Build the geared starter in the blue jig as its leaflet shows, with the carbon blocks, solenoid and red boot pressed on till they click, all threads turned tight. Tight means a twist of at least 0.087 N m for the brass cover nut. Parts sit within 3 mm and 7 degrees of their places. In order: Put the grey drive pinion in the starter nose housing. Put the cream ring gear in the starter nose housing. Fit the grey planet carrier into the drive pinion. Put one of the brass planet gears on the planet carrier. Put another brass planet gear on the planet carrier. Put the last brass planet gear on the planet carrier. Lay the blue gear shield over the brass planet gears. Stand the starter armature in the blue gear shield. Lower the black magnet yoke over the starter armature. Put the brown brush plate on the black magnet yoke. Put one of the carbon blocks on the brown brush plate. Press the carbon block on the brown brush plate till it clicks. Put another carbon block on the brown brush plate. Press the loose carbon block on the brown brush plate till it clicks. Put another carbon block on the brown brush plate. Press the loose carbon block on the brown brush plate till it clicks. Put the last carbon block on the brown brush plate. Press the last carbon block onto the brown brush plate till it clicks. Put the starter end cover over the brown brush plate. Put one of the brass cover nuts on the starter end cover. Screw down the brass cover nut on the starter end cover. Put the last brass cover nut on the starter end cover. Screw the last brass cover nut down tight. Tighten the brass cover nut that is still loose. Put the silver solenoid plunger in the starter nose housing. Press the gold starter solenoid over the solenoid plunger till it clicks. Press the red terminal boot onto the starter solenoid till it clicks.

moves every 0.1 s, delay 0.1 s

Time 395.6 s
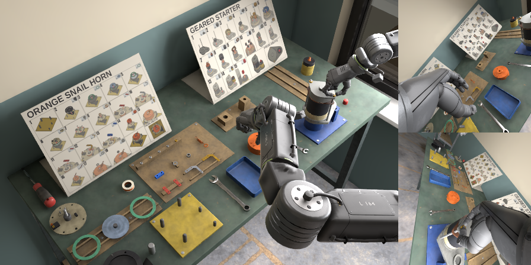C548 R609743510502600501401502513000t514530590i515549592m506536555r492533550l482533545e702676511 L537720448500600500544500410037t513486605i520436605m506436606r492466555l482468550e545666351

R502500499501546501500
R502500499502547502500m500501499r500501498l500501499
R501500499502547502500e476501501
R501500499501546502500
R501500499501546501500e462494497
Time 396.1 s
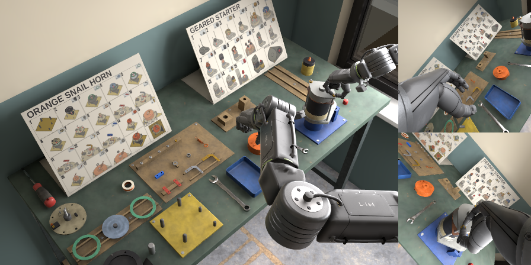C548 R609743510501600501426500568000t514530590i515548592m506537553r492534548l482534544e698676511 L537720448500600500544500410037t513486605i520436605m506436606r492466555l482468550e545666351

R501500499501540500500e463487495
R502500500501527500500e471485494
R502500500501514500500t501505497i501493496r500501500
Rt500501499i500499499r500501500e489490496
R502500500500493499500t500499500i500501500r500499500
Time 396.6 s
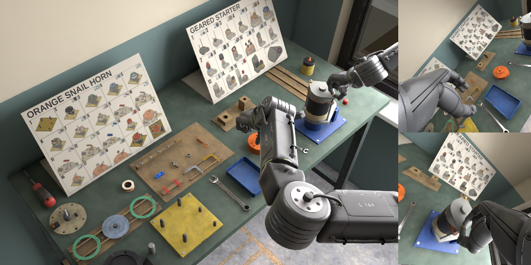C548 R609743510501600501462499592000t514530590i515548592m506537553r492534548l482534544e686672509 L537720448500600500544500410037t513486605i520436605m506436606r492466555l482468550e545666351

R502500501500473499500t500498500i500502500r500499500e519494501
R502500501499455499500t500497500i500503500
R502500501499443499500t500497500i500503500e538498502
R502499501499439500500t500495501i499505500m500499503r500500501l500500501e537504502
R501499500499440500500t500497501m500500505r500500503e529510502
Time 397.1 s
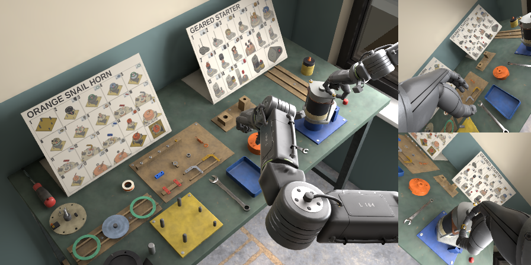C548 R609743510503600501416502555006t514526590i515552592m506537554r492534548l482534544e696670510 L537720448500600500544500410037t513486605i520436605m506436606r492466555l482468550e545666351

R500498501499442501500m500499506r500499503l500499504
R498497501499444502500m500500505r500500505l500500503e510525504
R497497501499445502500m500500504r500500504l500500502
R498498500498443501500l500500501
R499499499498441501500t500502500i500498500m500500502r500500502l501499503
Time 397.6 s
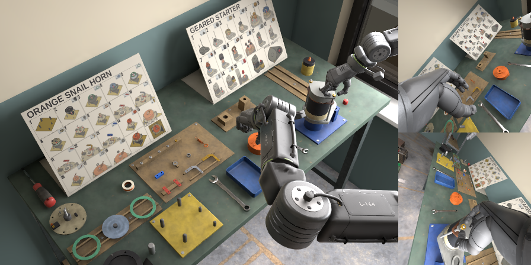C548 R609743510503600502401504483009t514524591i514555592m506536561r492533554l482534547e701676511 L537720448500600500544500410037t513486605i520436605m506436606r492466555l482468550e545666351

R499499497497439501500t500503499i500497499
R500499496497439501500t500501500i500498500
R500498496498454501500t500502499i500497499e464512498 Le500501502
R501499497499473501500t500499500i500501500
Ri500501500
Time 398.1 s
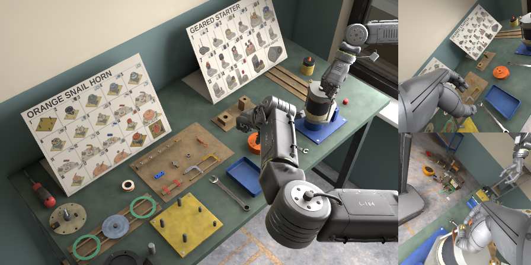C548 R608743510501600501446501416005t514527590i515552592m506536562r492533555l482532550e689687511 L537720448500600500544500410037t513486605i520436605m506436606r492466555l482468550e545666351

R502499499i500501500
hold
hold
R501500500500503499500t500504500i500496500
R501499500500506500500t500505500i500495500
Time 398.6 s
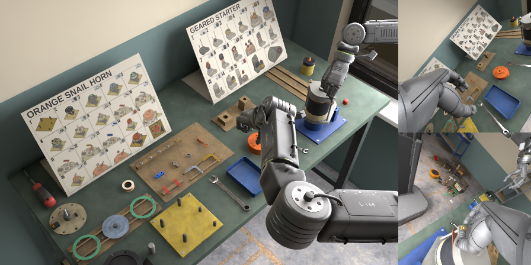C548 R608743509501600501448501415007t514525590i515553592m506536562r492533555l482532550e688687511 L537720448500600500544500410037t513486605i520436605m506436606r492466555l482468550e545666351

R501499499500506500500
R501499499500507500500i500495500
R502499499500517500500t500497500i500495500
R502500499501530500500t500499499i500498499
R502500499501540501500t501503498i501496497m500500499r500501499l500501499e527489501
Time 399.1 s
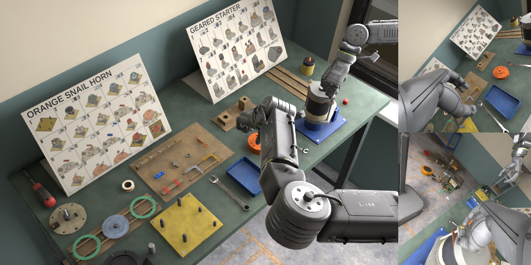C548 R608743509502600501431502427002t514528590i515548593m506536562r492533555l482532550e693686511 L537720448500600500544500410037t513486605i520436605m506436606r492466555l482468550e545666351

R503500500501544501500i501496496m500500497r500500498l500500498
R503499501501546501500t501506498i501493497r500500497
R502500500501546501500t501506498i502492496m500500497l500500498e516474497
R502500500501546502500i502491496m500500497r500500498l500500498
R502500499500545502500t500506498i502490495r500500498
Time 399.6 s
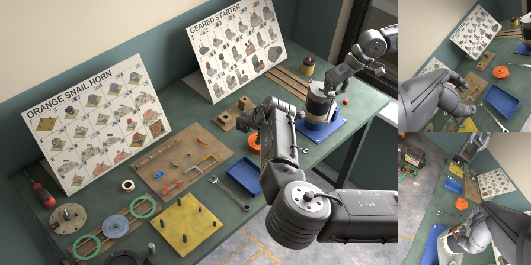C548 R608743510503600502401503485000t515530589i516549592m506536559r492533552l482533547e701677511 L537720447500600500544500410037t513486605i520436605m506436606r492466555l482468550e545666351

R502500498500545502500t500507497i501490494m500500497r500500498l501501498
R502500498500545501500i501489494r500500498
R502500499501546502500t501508497i502488493m500500497r500501498l500501498
R502500499502546502500
R502500499502546502500e477502501
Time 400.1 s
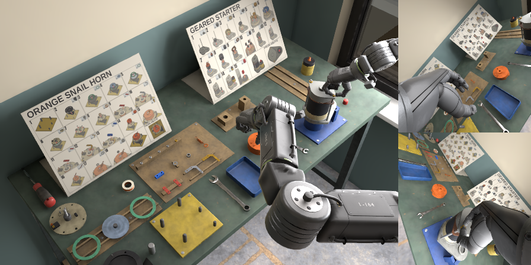C548 R609743510502600501410502544000t515530589i515549593m506537555r492534549l482534545e700673510 L537720448500600500544500410037t513486605i520436605m506436606r492466555l482468550e545666351

R501500499501546501500m500501499r499501498l500501498
R501500499501546501500e465497498
R501500499501544501500e460489494
R502500499502532500500e467486493
R502500499501518500500t500506497i502491494m500500499r500501500
